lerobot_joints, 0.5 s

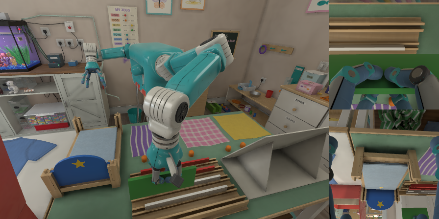R joints 75 39 -52 115 -95 74 141, 396 8 226, 7 55 -83, -62 67 40, 126, tips 0 -73 123, 72 0 123, 0 72 123, -72 0 123. L joints 54 118 -76 79 -62 75 6, 271 724 193, 0 0 -100, 83 56 0, 7, tips 0 10 122, 12 0 122, 0 -10 123, -10 0 122. Torso joints 390. Base. Camera 386 953 546, -38 -78 -50, -91 42 3
{"right_j1.pos": 75.2, "right_j2.pos": 38.6, "right_j3.pos": -52.0, "right_j4.pos": 114.7, "right_j5.pos": -95.3, "right_j6.pos": 74.0, "right_j7.pos": 140.5, "right_grip.pos": 100, "right_thumb_x.pos": 0.0, "right_thumb_y.pos": -72.6, "right_thumb_z.pos": 123.2, "right_index_x.pos": 72.4, "right_index_y.pos": 0.0, "right_index_z.pos": 123.3, "right_middle_x.pos": 0.0, "right_middle_y.pos": 72.4, "right_middle_z.pos": 123.3, "right_ring_x.pos": -72.4, "right_ring_y.pos": 0.0, "right_ring_z.pos": 123.3, "left_j1.pos": 53.6, "left_j2.pos": 117.7, "left_j3.pos": -75.8, "left_j4.pos": 78.9, "left_j5.pos": -61.5, "left_j6.pos": 75.0, "left_j7.pos": 6.2, "left_grip.pos": 5, "left_thumb_x.pos": 0.0, "left_thumb_y.pos": 10.1, "left_thumb_z.pos": 121.5, "left_index_x.pos": 11.6, "left_index_y.pos": 0.0, "left_index_z.pos": 121.9, "left_middle_x.pos": 0.0, "left_middle_y.pos": -10.2, "left_middle_z.pos": 122.9, "left_ring_x.pos": -10.1, "left_ring_y.pos": 0.0, "left_ring_z.pos": 122.2, "t1.pos": 390.4, "forward.pos": 0.0, "left.pos": 0.0, "turn_left.pos": 0.0}

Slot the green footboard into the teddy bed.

{"right_j1.pos": 75.2, "right_j2.pos": 38.6, "right_j3.pos": -52.0, "right_j4.pos": 114.7, "right_j5.pos": -95.3, "right_j6.pos": 74.0, "right_j7.pos": 140.5, "right_grip.pos": 100, "right_thumb_x.pos": 0.0, "right_thumb_y.pos": -72.5, "right_thumb_z.pos": 123.2, "right_index_x.pos": 72.3, "right_index_y.pos": 0.0, "right_index_z.pos": 123.3, "right_middle_x.pos": 0.0, "right_middle_y.pos": 72.3, "right_middle_z.pos": 123.3, "right_ring_x.pos": -72.3, "right_ring_y.pos": 0.0, "right_ring_z.pos": 123.3, "left_j1.pos": 55.9, "left_j2.pos": 127.9, "left_j3.pos": -70.6, "left_j4.pos": 105.2, "left_j5.pos": -63.6, "left_j6.pos": 74.1, "left_j7.pos": 24.6, "left_grip.pos": 0, "left_thumb_x.pos": 0.0, "left_thumb_y.pos": -21.7, "left_thumb_z.pos": 91.8, "left_index_x.pos": -30.0, "left_index_y.pos": 0.0, "left_index_z.pos": 73.5, "left_middle_x.pos": 0.0, "left_middle_y.pos": 32.9, "left_middle_z.pos": 69.7, "left_ring_x.pos": 31.8, "left_ring_y.pos": 0.0, "left_ring_z.pos": 71.6, "t1.pos": 390.5, "forward.pos": 0.0, "left.pos": 0.0, "turn_left.pos": 0.0}
